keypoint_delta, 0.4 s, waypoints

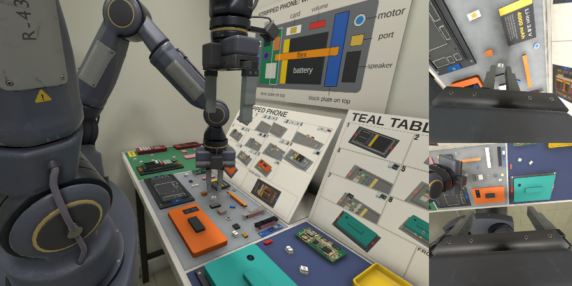R 24 54 411, 0 100 0, 50 0 -87, 110. L 7 307 587, 0 100 0, 99 0 11, 19. Base. Camera 348, 1 28 96, 100 -3 0

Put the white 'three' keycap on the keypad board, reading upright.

R500500500 L500522500501500501501500500 B500500500
